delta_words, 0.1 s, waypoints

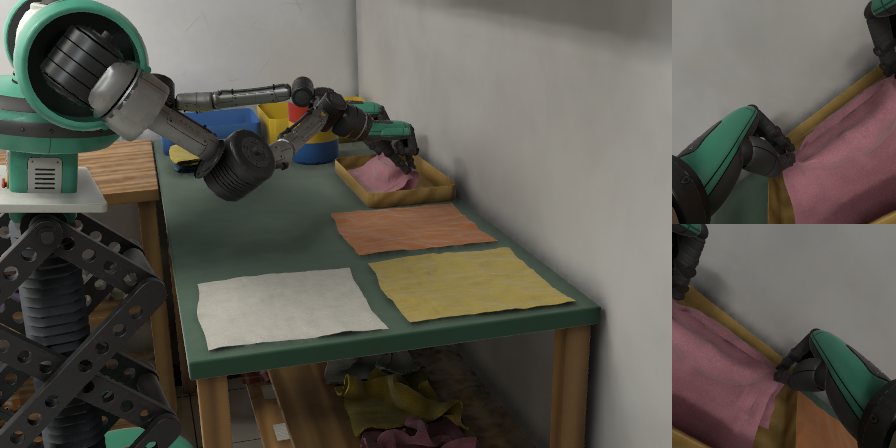R 132 466 1792, 39 91 13, 86 -41 31, 0, tips 16 41 126, 17 55 126, 6 45 63, -10 43 56, -22 42 51. L 91 464 1976, 42 90 5, -90 43 -11, 0, tips 15 -32 124, 21 -45 124, 4 -48 124, -13 -47 122, -27 -49 109. Base. Camera 533, -1 31 95, 100 4 0

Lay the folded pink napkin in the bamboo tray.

R right 13 down 9 away 3 tipaway 0t500514496i502486495m500500500r500500500l501499501 L right 12 down 9 away 4 tipaway 0t501490497i499504498m500502499r500500500l500499500 B500500500
